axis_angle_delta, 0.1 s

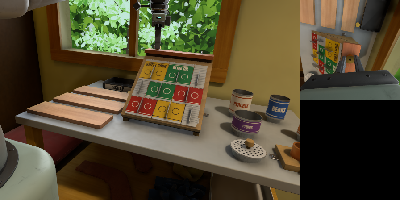R 782 -25 249, 7 -1 -100, 96 26 6, 25. Base. Camera -46 -257 326, 90 27 -34, 31 -95 6

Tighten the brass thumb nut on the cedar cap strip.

position: 0.0 0.0 0.0; rotation: 0.10 -0.02 -1.00 26.4; gripper: 0.0
